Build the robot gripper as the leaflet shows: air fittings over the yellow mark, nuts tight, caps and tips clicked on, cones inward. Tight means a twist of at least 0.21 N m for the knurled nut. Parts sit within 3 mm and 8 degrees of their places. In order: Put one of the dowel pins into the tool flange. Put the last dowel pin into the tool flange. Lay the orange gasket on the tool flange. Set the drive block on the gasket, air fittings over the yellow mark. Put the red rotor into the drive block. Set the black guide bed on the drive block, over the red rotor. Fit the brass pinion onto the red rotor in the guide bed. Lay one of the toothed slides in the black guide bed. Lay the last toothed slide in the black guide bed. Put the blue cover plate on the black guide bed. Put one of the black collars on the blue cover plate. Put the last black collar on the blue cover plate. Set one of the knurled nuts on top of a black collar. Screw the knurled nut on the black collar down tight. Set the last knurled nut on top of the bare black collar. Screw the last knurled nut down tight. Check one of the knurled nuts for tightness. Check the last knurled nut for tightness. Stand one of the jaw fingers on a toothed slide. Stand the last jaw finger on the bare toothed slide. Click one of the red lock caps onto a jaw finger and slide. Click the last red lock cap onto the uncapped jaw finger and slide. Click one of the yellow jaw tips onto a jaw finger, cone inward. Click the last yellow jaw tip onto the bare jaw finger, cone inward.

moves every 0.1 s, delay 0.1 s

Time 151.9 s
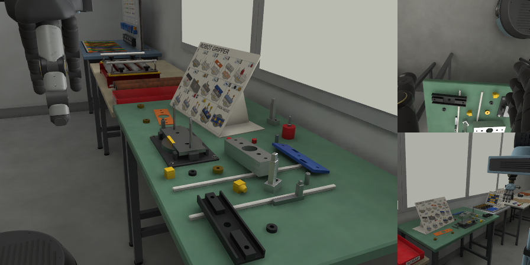C521 R446534378500600500463500593153t500408676i530590678m500590678r470590678e382371405

hold
R500500501
R501500502 B500500499
B500500497
R501500502 B500500496
R501500502500499500500 B500500495
R503499504 B500500494
R504499505500499500500 B500500492
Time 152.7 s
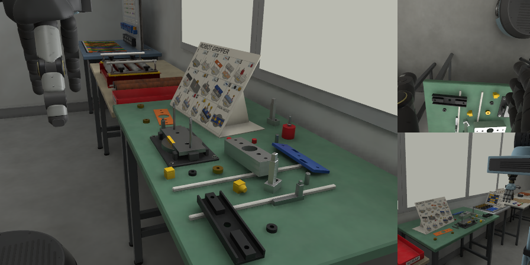C521 R445534378500600500463500593153t500408676i530590678m500590678r470590678e382371405

R505500506500499500500 B500500491
R505500507500499500500 B500500490
R507500508500498500500 B500500489
R508500510500498500500 B500500488
R509500511500498500500 B500500487
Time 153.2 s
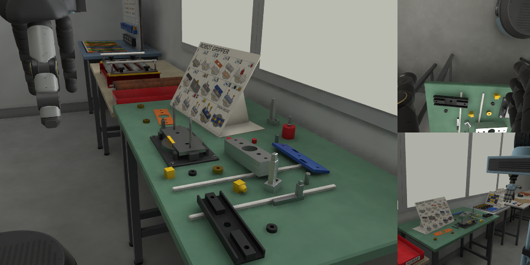C521 R444534376500600500464500593153t500408676i530590678m500590678r470590678e381371403

R509500512500498500500 B500500486
R510499512500497500500 B500500485
R511499514500497500500 B500500484
R513499515500497500500 B500500483
R513500516500497500500 B500500482
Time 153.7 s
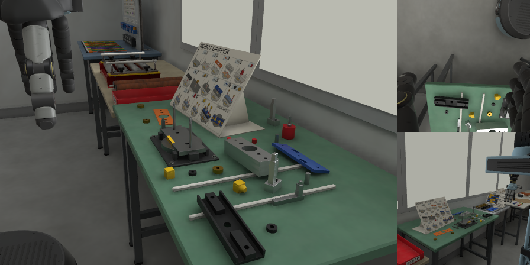C521 R443534375500600500465500594153t500408676i530590678m500590678r470590678e380371402

R514500516500497500500 B500500481
R514500517500496500500 B500500480
R515500518500496500500 B500500479
R516500520500496500500 B500500479
R517500520500496500500 B500500478
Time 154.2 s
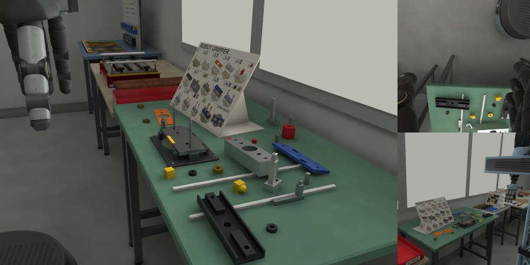C521 R442534374500600500465500594153t500408676i530590678m500590678r470590678e379370401

R517500521500496500500 B500500477
R518500522500496500500 B500500476
R518500522500496500500 B500500476
R519499523500495500500 B500500476
R520499523500495500500 B500500476
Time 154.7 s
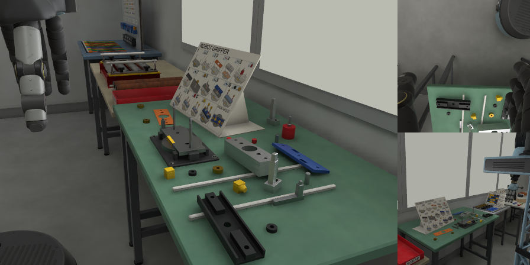C521 R441534373500600500466500594153t500408676i530590678m500590678r470590678e379370399

R521500524500495499500 B500500475
R520500524500495499500 B500500474
R520500524500495500500 B500500474
R521499524500495500500 B500500474
R522500525500495500500 B500500474
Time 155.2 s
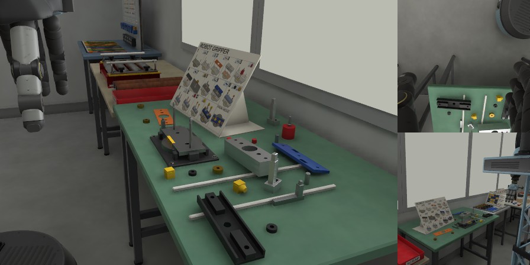C521 R441534373500600500466500594153t500408676i530590678m500590678r470590678e378370397

R522500526500495500500 B500500474
R521500526500495500500 B500500474
R522499526500495500500 B500500474
R522499525500495500500 B500500474
R522500525501495500500 B500500474
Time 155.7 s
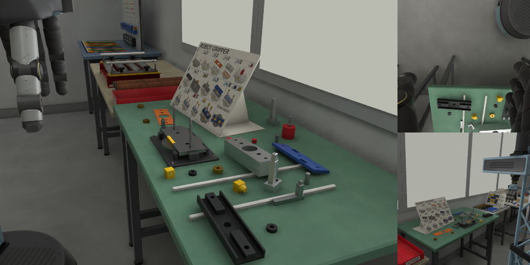C521 R441534373500600500467501594153t500408676i530590678m500590678r470590678e378369396

R521500526501495500500 B500500474
R521500525500495500500 B500500475
R522500526500495500500 B500500475
R522500525500495500500 B500500475
R521500524500495500500 B500500476
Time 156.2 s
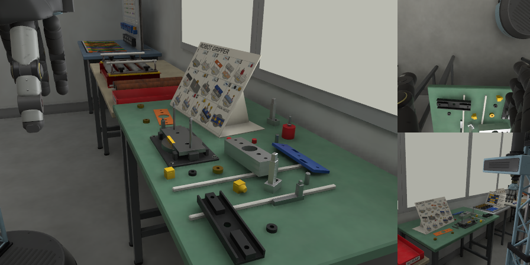C521 R441534373500600500467500594153t500408676i530590678m500590678r470590678e378370395

R520500523500495500500 B500500476
R520499524500495500500 B500500477
R520499524500495500500 B500500477
R520500523500495500500 B500500478
R519500522500495500500 B500500479
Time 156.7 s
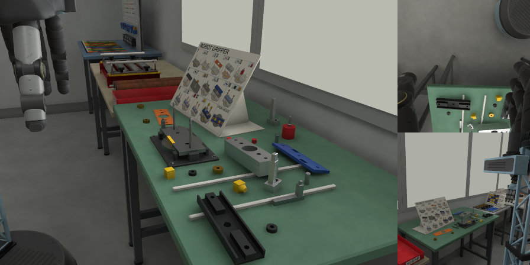C521 R441534373500600500466500594153t500408676i530590678m500590678r470590678e378369394

R518500521500496500500 B500500480
R518500521500496500500 B500500480
R517500520500496500500 B500500481
R516500519500496499500 B500500482
R515499519500496499500 B500500483
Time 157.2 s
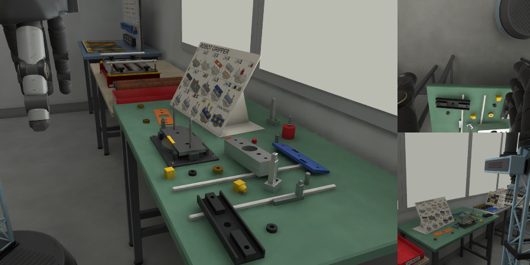C521 R442534374500600500466500594153t500408676i530590678m500590678r470590678e378369393

R515499519500496500500 B500500484
R514500518500497500500 B500500485
R514500516500497500500 B500500486
R512500514500497500500 B500500487
R512500514500497500500 B500500488
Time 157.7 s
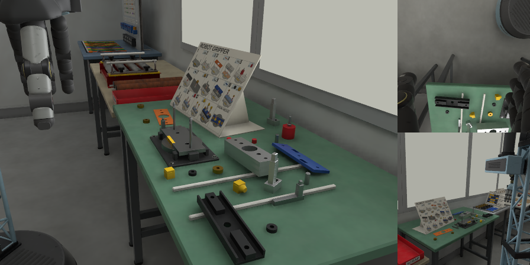C521 R443534375501600500465500594153t500408676i530590678m500590678r470590678e379369393

R511500514500497500500 B500500489
R510500512 B500500491
R509499511500498500500 B500500492
R508500510500498500500 B500500493
R507500508500498500500 B500500494
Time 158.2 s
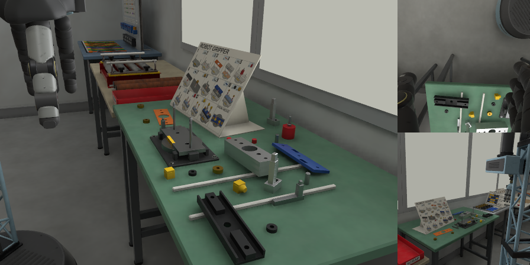C521 R444534376501600500464500593153t500408676i530590678m500590678r470590678e380369393

R506500507 B500500495
R505499506500499500500
R504500505500499500500 B500500498
R504500505
R503500503500499500500
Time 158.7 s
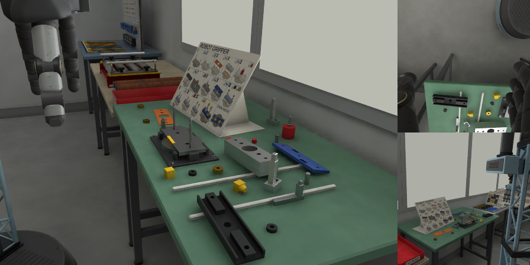C521 R445534378500600500463500593153t500408676i530590678m500590678r470590678e381369394

R502500502
R501500501
hold
hold
hold
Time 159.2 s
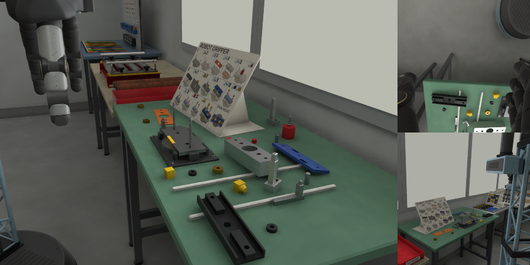C521 R446534378500600500463500593153t500408676i530590678m500590678r470590678e381369394

B507500500
B520500500
B535500500
B547500500
B556500500
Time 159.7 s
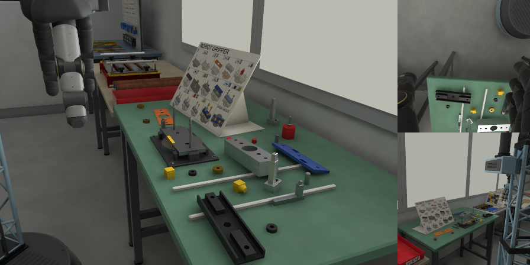C521 R455534375501600500463501593153t500408676i530590678m500590678r470590678e388369391

B561500500
B560500500
B555500500
B547500500
B534500500
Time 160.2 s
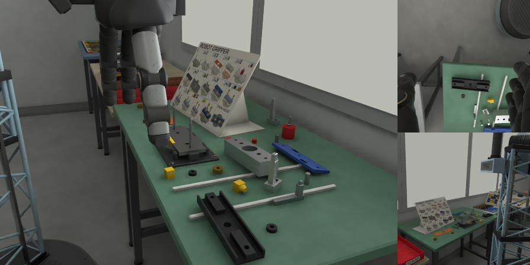C521 R485534362500600500463500593153t500408676i530590678m500590678r470590678e420369377

B519500500
B506500503
B501500512
B502500524
R502500502 B504500537
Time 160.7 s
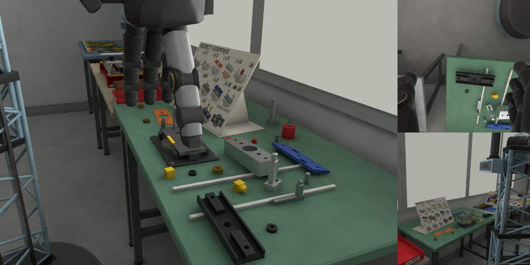C521 R492533364501600500460500591153t500408676i530590678m500590678r470590678e428369378

R503501502 B504500548
R501500502 B505500558
B506500565
R501500501 B506500571
B507501575
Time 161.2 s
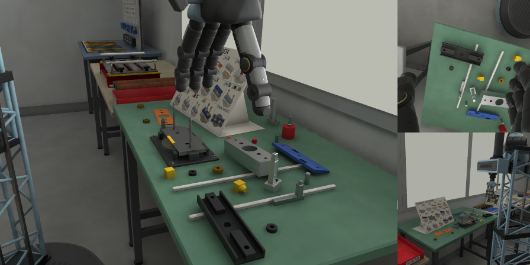C521 R514534393501600500444500583153t500408676i530590678m500590678r470590678e445369391

B507501576
B507501574
B507501571
B507500565
B506500558
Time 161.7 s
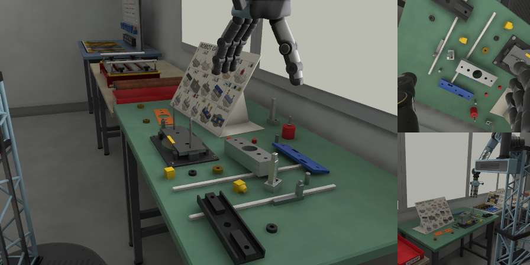C521 R536534443500600500422500563153t500408676i530590678m500590678r470590678e472369425

B504500549
R499499499 B503500538
B502500525
R500500498 B502500513
R500500497
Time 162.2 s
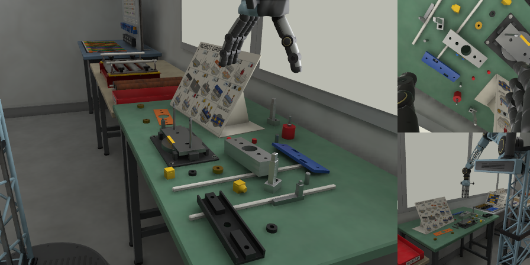C521 R540534466500600500415500553153t500408676i530590678m500590678r470590678e479369440

hold
hold
hold
hold
hold
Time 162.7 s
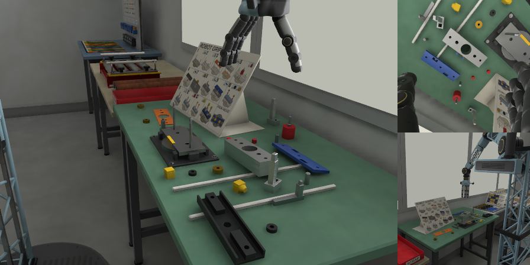C521 R540534465500600500415500553153t500408676i530590678m500590678r470590678e478369440

hold
hold
R500499500e498501500
Re497501499
hold
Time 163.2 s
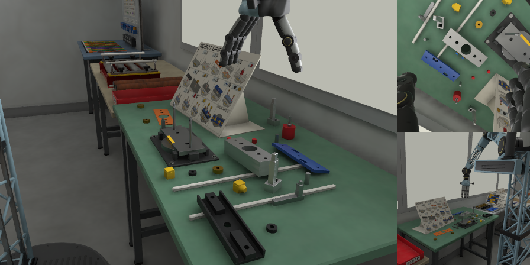C521 R540534465500600500415500553153t500408676i530590678m500590678r470590678e478370439

Re497501499
Re496503499
R500500501e496504499
Re496503499
Re495504499
